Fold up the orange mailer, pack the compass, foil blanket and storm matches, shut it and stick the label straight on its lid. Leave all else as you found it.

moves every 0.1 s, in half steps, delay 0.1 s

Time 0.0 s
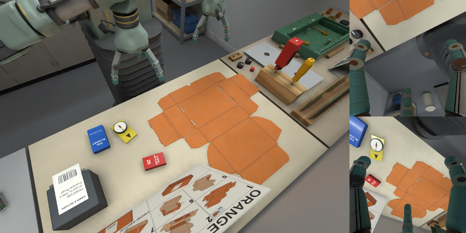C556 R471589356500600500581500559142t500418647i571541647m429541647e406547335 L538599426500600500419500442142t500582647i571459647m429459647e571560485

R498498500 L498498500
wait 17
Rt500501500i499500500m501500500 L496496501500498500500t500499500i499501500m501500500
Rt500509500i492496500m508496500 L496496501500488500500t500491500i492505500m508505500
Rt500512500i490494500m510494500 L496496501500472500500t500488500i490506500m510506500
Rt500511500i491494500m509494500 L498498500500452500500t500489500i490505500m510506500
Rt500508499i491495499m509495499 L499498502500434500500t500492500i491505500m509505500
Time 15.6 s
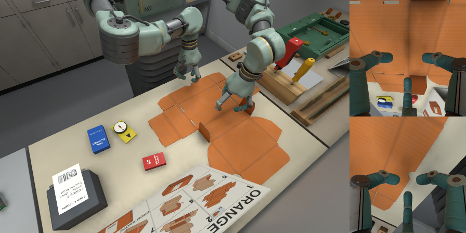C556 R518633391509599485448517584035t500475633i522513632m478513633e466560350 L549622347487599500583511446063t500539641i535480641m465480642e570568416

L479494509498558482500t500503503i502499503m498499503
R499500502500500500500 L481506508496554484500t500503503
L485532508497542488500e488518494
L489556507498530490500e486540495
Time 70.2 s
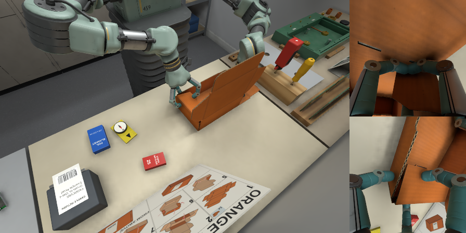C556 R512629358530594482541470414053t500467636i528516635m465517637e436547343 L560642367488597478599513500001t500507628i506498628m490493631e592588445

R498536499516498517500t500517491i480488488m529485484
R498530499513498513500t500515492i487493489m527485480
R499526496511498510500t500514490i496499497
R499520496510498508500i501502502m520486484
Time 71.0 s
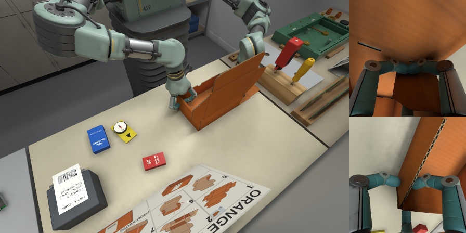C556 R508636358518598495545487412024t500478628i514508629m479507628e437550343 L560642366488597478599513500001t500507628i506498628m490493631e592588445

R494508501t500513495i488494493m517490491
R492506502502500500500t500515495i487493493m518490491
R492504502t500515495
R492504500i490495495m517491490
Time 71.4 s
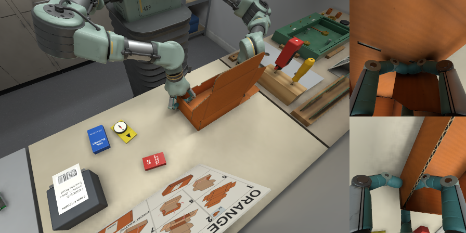C556 R507636358517598496546489412016t500482629i511505627m482504628e435550343 L560642366488597478599513500001t500507628i506498628m490493631e592588445

R490504500m517491489
hold
R495504497i489497493
hold
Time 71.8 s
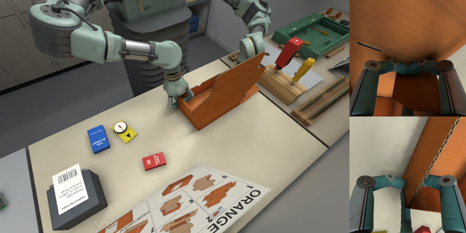C556 R506636359517598496546488412012t500486629i511504629m485503629e434550342 L560642366488597478599513500001t500507628i506497628m490493631e592588445

Ri488497492
Rt500507495m513494491
Ri489497492m512496492
Rt500505496m511498494
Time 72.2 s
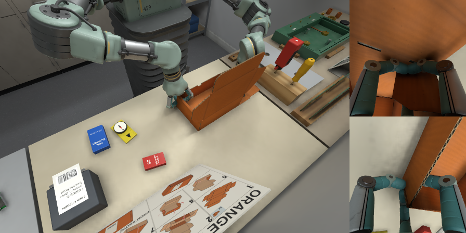C556 R505636359517598496546489412010t500487628i511504629m485499627e434550342 L560642366488597478599513500001t500507628i506497628m490493631e592588445

Ri490497493m511499495
Rt500504497m510500496 L497532505t500490494i486507489m519512485
Ri491497493 L497530505t500499499i496502496m509507493
Rm510501496 L497510505t500509503i507495503m497500500
Rm510501497 L499478504t500512505i512492505m493497503
L499446504t500514506i513491506m492496503
Ri490497493 L500418502t500513505i512492505
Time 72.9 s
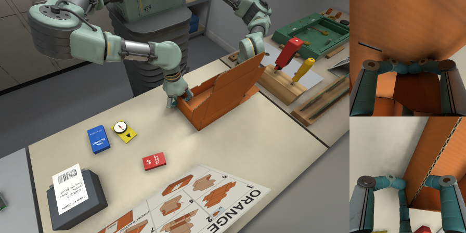C556 R506637358517598496546489412010t500488628i512504629m486499627e434550342 L560642367488597480599512500014t500515630i512493630m486492632e592587444

L499402502t500504502i504497502m498498501
Rt500503498i490496492m509501498 L497396503t500499500i500500501
L486402495498500500500t500492499i495503499m505503499
Rm508502498 L467416481i495503499
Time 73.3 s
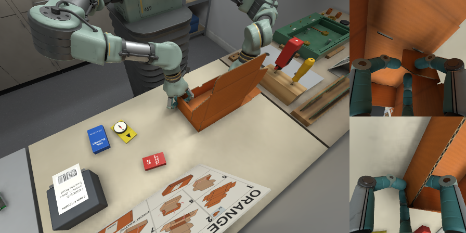C556 R506637358517598496546488412009t500488628i512505629m486499627e434550342 L560626367488597479599513500026t500521633i519489633m482489633e594577443

Rt500502499 L442440462496498501500i495503499
L419462445495496503500t500496500i496503500m504502500
Rt500501499m507503499 L404480434495496503500t500497500i496503500m504502500
L397488430493496504500t500496500i496503500
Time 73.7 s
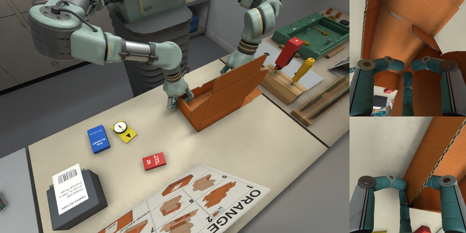C556 R506637358517598496546489412009t500489628i512505629m486500627e434550342 L551617360487596477599514501013t500514633i513493633m488493632e588573434

L392494427492496502500t500496500i495502500m504502500
Rm507504499 L392494427492496502500t500496500i495502500m504502500
Rt500501500i490496491 L392498427492496502500t500495500i495502500m504502500
Ri490495491 L395502430493496504500t500495500i496503500m504503500
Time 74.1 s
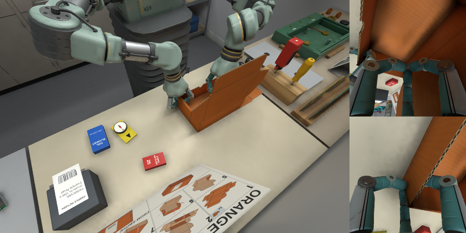C556 R506637358517598496546489412009t500488627i512505629m486500627e434550342 L534616348486595474599515502003t500510633i508495633m492495632e576574421

Rm507504499 L410508441493496504500t500495500i496503500m504503500
L432516456t500498498i496503497m504502498
L459516475t500497497i495503496m505503497
Ri489495491 L481512488t500496497
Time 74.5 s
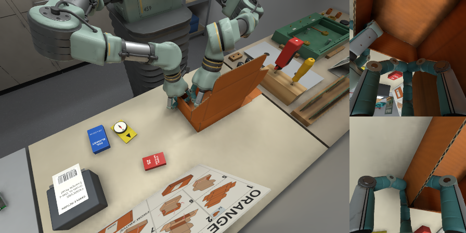C556 R506637358517598496546489412009t500489628i512505629m487501628e434550342 L521617338485594471599517504000t500507634i506496635m493496634e566575415

L493504497498500500500
Ri489495490
hold
Rm507504499
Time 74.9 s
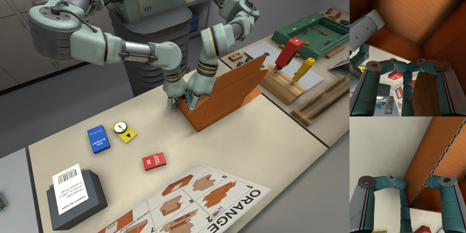C556 R505637358517598496546489412009t500489628i512505629m487501628e434550342 L518619337485594470598517504000t500507633i506496634m494496634e564576413

hold
hold
L501498504
Rt500500501 L501496506
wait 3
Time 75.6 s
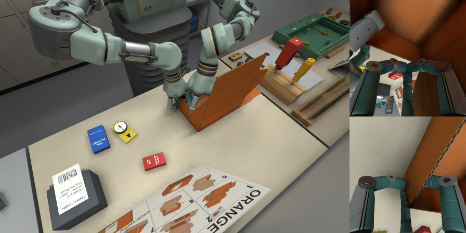C556 R505637358517598496546489412009t500488629i511504628m487502628e434550342 L518619337485594470598517504000t500507633i506496634m494496634e564576414

Rt500500499 L500512500500502500500
L499526496500506500500m504503497
L499536496
Ri489496490 L500538500
R499502504t500501500i488495490m508502498 L499538502i496503497
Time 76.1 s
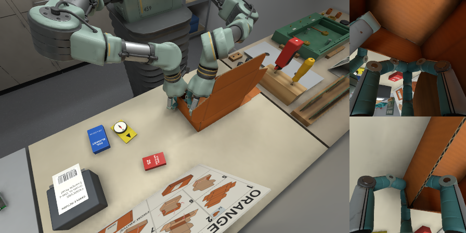C556 R505637358517598496545489412009t500488628i511504628m487502629e434550342 L518623336484594470598517501000t500507633i506496633m494496633e563578414

R499506504t500503497i491497493m512499492 L500548502
R500508502i490496493m512497491 L500550502m504504498
L500552502t500497499m503504498
R502508500t500504498m513496491 Lt500498500i498504499m503504499
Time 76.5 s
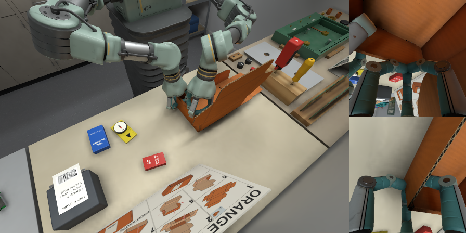C556 R505637358517598496545488412009t500488627i511504628m486504628e434550342 L518624336484594469598518501000t500506631i504495631m492496632e563579414

Ri488495491m514495490
Rt500505498i487495491m515494490 L500548500t500499501i500504500m504503499
Rt500505497i487495490
Li500504501
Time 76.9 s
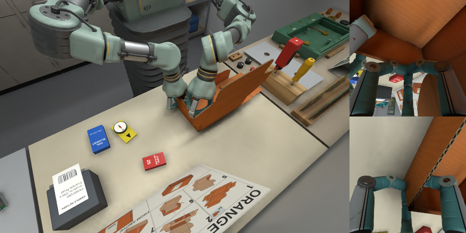C556 R505637358517598496545488412009t500488627i511504628m486504628e434551342 L518624336483594469598518501000t500505630i504494630m492496631e563580414

Lt500500502
Rt500503499i493497496m508497496 L500546500m503503500
Rt500500501i499500500m501500500
R502506501t500498500i501501500m499501500 Li500503501
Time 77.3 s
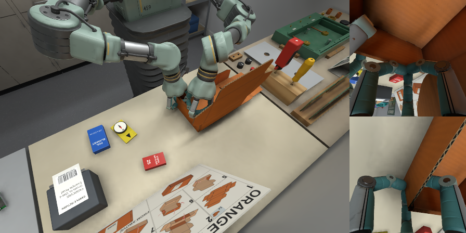C556 R505637358517598496545489412009t500488627i511504628m486504628e434551342 L518624336483594470598518501000t500506630i504494629m492496631e563580414

R502502501t500497500i503501500m498502500
R502486500498496499500t500496500i503501500m498502500 Lt500501502
R503462495491490498500t500498500
R504442493482482494500m499501500 Lt500497499i498506500m508504497
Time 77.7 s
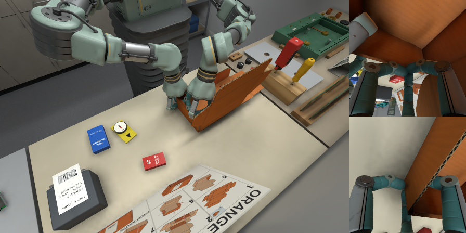C556 R505638359517598496546489412014t500486627i513506628m484505628e434551342 L518625336482594470598519500000t500506631i502493629m491496631e563580414

R508428490473474492500 Lt500491494i490511492m516509489
R509428488469470491500t500501505i500502505m498505504 Lt500485489i484515484m523512480
R509432488469470491500t500496505m498505504 Lt500485489i483515484m524512480
R510446489476478493500i499501504 L504542499499498496500
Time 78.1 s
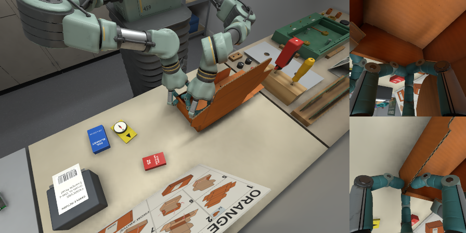C556 R506628357522597487555476420019t500484629i514506629m481507630e433543343 L518625336482594470598519500000t500505630i501493628m491498630e563580414

R506464492485486495500i497499501 Lm524510482
Ri496498500
R501496498i496497500 Li487519484
R502502500i496497500 Lt500487491m525508482
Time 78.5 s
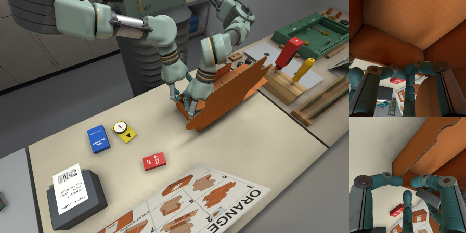C556 R507621356527594479562466429021t500481632i512507633m480511633e432537345 L518627337483594471598518501000t500503629i496491629m491501630e562581414

R499502504500500500500i496497500 Lt500487490
R496504509i496498500 Lt500489491i490516484m523506483
R497508507i495498500 Lt500492493i494514489m518503488
R499516504t500504498i496498496m506497497 Lt500496497i499511494m513500493
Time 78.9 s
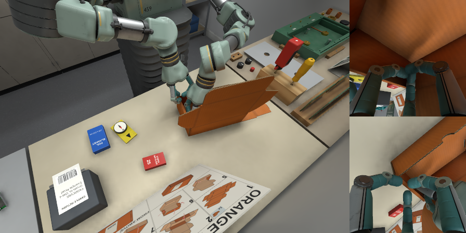C556 R507622355527594479562466430017t500481632i507504633m480511633e432538344 L518630336484594470599517501000t500503630i496492630m491502631e563583414

R502528501t500511494i489494489m515492491 Lt500500499i505508499m507496498
R502534501t500505500i499499500m504498500 Lt500502500i507506500m505495499
R500534502t500502503m502499503 Lm504495499
R499532502i503501506m500500504
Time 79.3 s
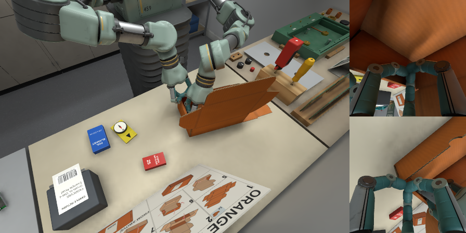C556 R507625355527594479562466430002t500489627i500501627m488507630e432540344 L518630336484594470599517501000t500507632i502494631m490500633e563583415

R498534500t500499506m502499502
Rt500499505m503498501
Rt500500505
Ri506500505
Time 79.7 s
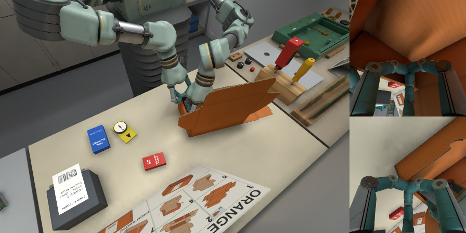C556 R507625356528594478562465430002t500492628i500503628m487509631e433540344 L518630336484594470599517501000t500508632i503495631m490499632e562583414

hold
Rt500500505
Ri506500505m498498501
Rt500496504i504498504m501497500 L502496500
Rt500502500i496493498m509492494 L504478499
R503530495t500504499i492492495m513489491 L506458501m505498498
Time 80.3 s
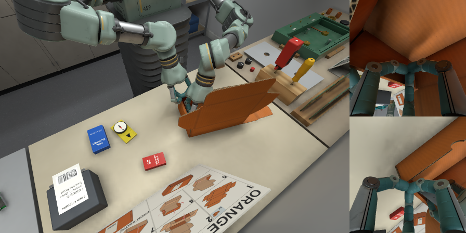C556 R507625356527594478562465430003t500493627i500505627m487510631e433540344 L518630336484594470599517501000t500508632i503495631m490499632e562583414

R501514498t500502501i497495498m510492494 L509438504
R501496498t500495504i508501504m502497500 L514432509m504499498
R501478498t500485506i519508507m493502503 L538440524t500500499i502502500m502498499
R501464498502504500500t500484506i519508506m492503503 L567454540t500505501i506499501m498496500
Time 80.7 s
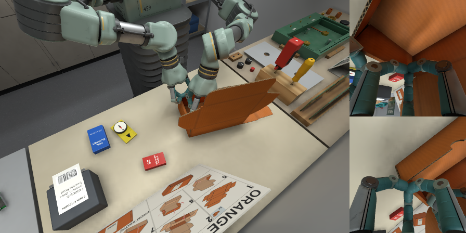C556 R507625356527594479563466430002t500491627i502504627m488508630e433540344 L520621337484594470599517501000t500508632i504495632m491497632e564578414

R504464491507520503500t500484506 L585466558t500509501i511496501m493493501
R508472482514542505500t500492502i507503501 L592472569t500507501i508497501m494495501
R514482464523574511500t500499500 L592478575t500512500i512494500m489494500e580504570
R519488448532600515500t500502499 L590486576t500504500i505497500m496498500
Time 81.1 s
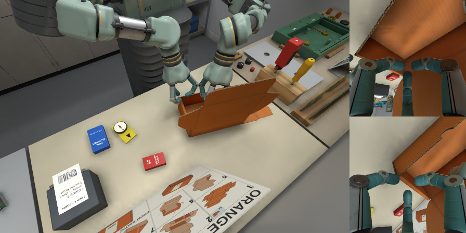C556 R508620352520596481548473417031t500474633i519512632m481511633e434537345 L535615347484594469599517501018t500518633i514492633m485491633e579574424

R520494438539614516500 L575492567t500510500i510494500m491495500
R521498440539614516500 L560494554t500508500i508495500m493496500
R515506451532592513500 L535494535
R511512467523566509500 Li503498500
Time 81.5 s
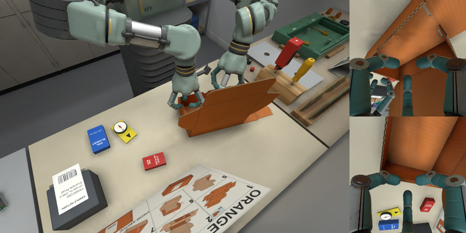C556 R511620342503600495491495401030t500477633i520512633m481511633e441541345 L546614356484594470598517501039t500528633i524486632m476486633e588575434

R504510483512538506500
hold
Lt500499500m500501500
hold
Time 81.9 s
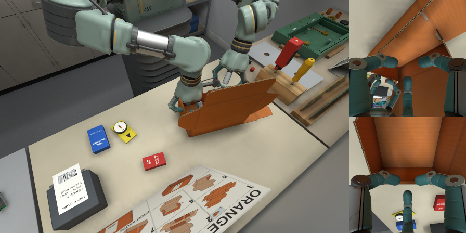C556 R512622340500600500475500403030t500477633i520512633m481511633e444543345 L546614357484594470599517501041t500529633i525486632m475485633e589575435

hold
hold
hold
L498498500
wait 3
R500520502 L494496512501506498500t500501500
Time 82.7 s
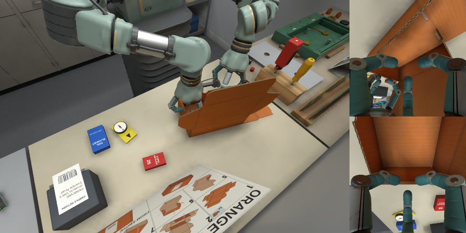C556 R512622340500600500475500403030t500477633i520512633m481511633e444543345 L546614357484594470599517501040t500528633i525486632m475486633e589575434

R500542502 L491496523501512496500t500502500i501499500m499499500
R499564502t500503499i496498498m504498498 L486494538504522493500
R499574502t500504500i497498500m503498500 L485492549506530492500t500502500i502499500m498498500
R497572503t500505500i496497500m503498500 L480490556506534490500i502499500
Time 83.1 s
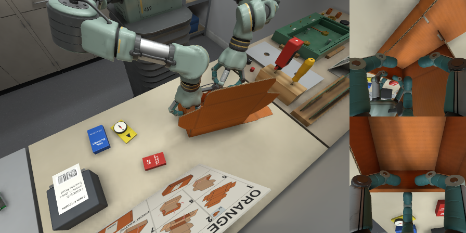C556 R512629340500600500475500403027t500478632i519511632m482510632e445546344 L545614360484595472599515494043t500530633i525485632m475486633e589574435

R497564503t500502499i497498499m503498499 L479490558506536490500t500502501i503499501m497498501
R496546501t500507496i490494494m511494494 L479490560508536490500i502499501
R496528501t500501500i499499500m501500500 L479488560507538488500t500503502i502498502m497499502
R496514501t500504498i493496496m507496496 L479490560507538488500
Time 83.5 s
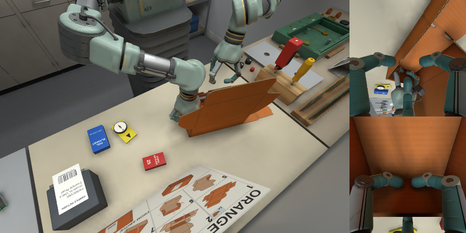C556 R511639340500600500475500403014t500484630i513507630m487507630e446553344 L542613369485597479596510475048t500532634i528484633m472484634e591571437

R492506500500496500500t500508496i489495493m512493492 L479490560507538488500t500503502i502498503m498499503
R485502499500490500500t500510494i486493490m515492489 L479492560508536490500t500501501i502499502
R477500497500484500500t500508495i488496492m513492490 L479490558508536490500t500502502i503499503m498499503
R470500495500480500500i491498494m513492491 L479490558508536490500
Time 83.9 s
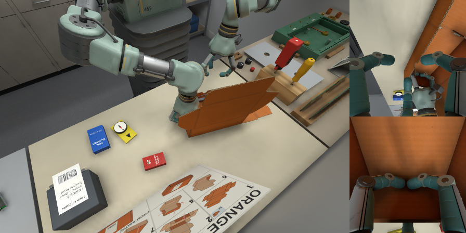C556 R510640340500600500479500402009t500486630i509501627m488508630e444554343 L538611380488598487588504453054t500535636i531482636m469482637e593565438

R464500494500476500500t500504497i495502498m510493493 L477490559507538488500t500502503i502499503m498499503
R462500495500474500500t500502498i498505500m507494495 L477490559507538488500t500502502
R462500495500472500500t500500499i500506502m505495497 L477490561507538488500t500503503i502499503m498499503
R464500494500474500500t500499500i501507503m503496498 L479490560508536490500
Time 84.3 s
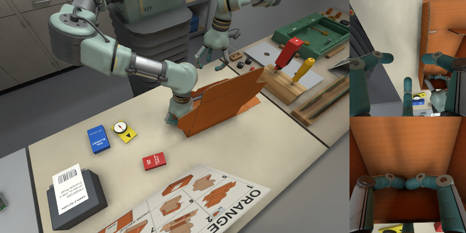C556 R505640338500600500492500400009t500486630i509501627m488508630e440553343 L535610390492599493576501435060t500537639i533481640m467481640e593561438

R468500495500478500500i501506502m502497498 L479492558508536490500t500502502i502499503m498499502
R473500498500484500500i499504500 L480498554508532490500t500502502
R479500499500488500500i498501499 L482504547506528490500t500502502m499499502
Ri499499500m501499500 L484516539504524493500
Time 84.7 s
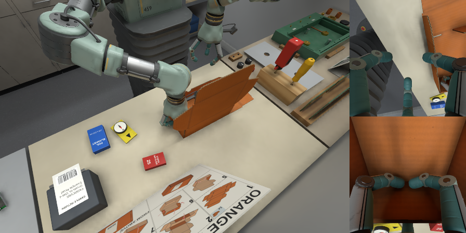C556 R501640338500600500502500400012t500485630i511505629m487507630e436553342 L532610398497600497564500423064t500540642i535480642m465480642e593558438

Rt500499500i501499500m500501500 L487524532505520495500
R499502502t500497500i502500500m498501500 L491534525503514497500
R501502504t500499500i501500500m500501500 L494540518501510498500
R503502503t500498500i502501500m499501500 L496540511
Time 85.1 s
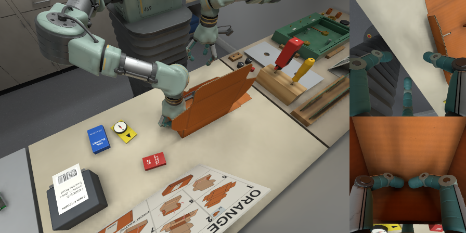C556 R500641337500600500504500400015t500483630i512504629m486508630e435553342 L530614403499600500556500417065t500541643i535480642m465480643e592558437

R503502505t500493501i507505501m494503501 L497532507
R503508503t500487503i511508502m489506502 L499520504500502500500
R501516504t500490502i510508503 L499510504
R500524502t500495502m494503502
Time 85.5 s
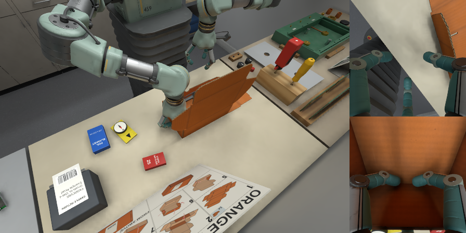C556 R500642338500600500504500400035t500473631i521510631m478513631e436554342 L530619404500600500554500416065t500541643i535480642m465480643e592562437

R499532502i503503502m498501501
R499532502t500497503i498500500m504497499
Rt500502502i493496498m511494495
Rt500506500i491495497m512493494
